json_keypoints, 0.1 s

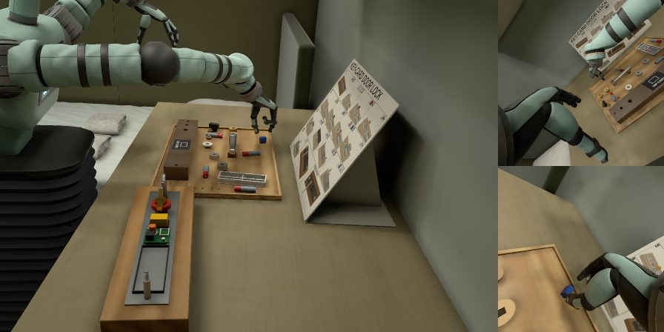R 686 28 869, 0 0 -100, 96 28 0, 17, tips 12 19 104, 13 60 105, 5 37 62. L 384 133 1084, 0 0 -100, -100 0 0, 81, tips 13 10 103, 18 -89 104, 3 -90 105. Base. Camera 474 -1218 1327, 13 90 -41, 99 -12 5
{"right": {"points": [686.2, 28.0, 989.4, 668.3, 23.2, 869.3, 703.9, 33.6, 869.4], "thumb": [12.4, 18.6, 104.3], "index": [12.8, 60.1, 105.2], "middle": [5.3, 36.6, 62.5]}, "left": {"points": [383.2, 132.5, 1203.8, 333.4, 132.6, 1083.6, 434.0, 132.5, 1083.9], "thumb": [12.7, 10.3, 103.3], "index": [17.8, -89.0, 104.3], "middle": [3.4, -89.5, 105.2]}, "base": [0.0, 0.0, 0.000]}

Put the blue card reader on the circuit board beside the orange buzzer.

{"right": {"points": [685.7, 26.3, 989.4, 667.9, 21.6, 869.4, 703.4, 31.9, 869.4], "thumb": [12.6, 18.8, 104.2], "index": [13.1, 60.2, 105.2], "middle": [5.2, 36.4, 61.8]}, "left": {"points": [383.5, 132.3, 1203.7, 333.5, 132.6, 1083.6, 434.1, 132.5, 1083.8]}}
